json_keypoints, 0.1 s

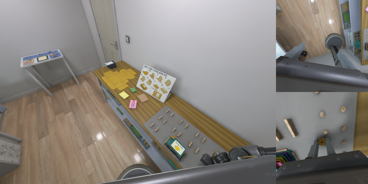R 143 -460 25, 0 0 -100, -83 -55 0, 24. L 349 468 570, 0 0 -100, 0 -100 0, 110. Base. Head -7 46. Camera 130 -10 820, 69 -9 -72, -12 -99 0
{"right": {"points": [143.5, -460.6, 144.6, 161.6, -448.3, 24.6, 124.7, -472.6, 24.7]}, "left": {"points": [348.5, 467.8, 690.0, 348.5, 402.7, 570.0, 348.5, 532.7, 569.9]}, "base": [0.0, 0.0, 0.000], "head": [-0.124, 0.802]}

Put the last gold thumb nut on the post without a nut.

{"right": {"points": [144.7, -459.7, 154.5, 160.9, -448.2, 34.5, 127.8, -471.0, 34.6]}, "left": {"points": [348.6, 468.0, 689.9, 348.7, 402.9, 569.9, 348.6, 532.9, 569.8]}}
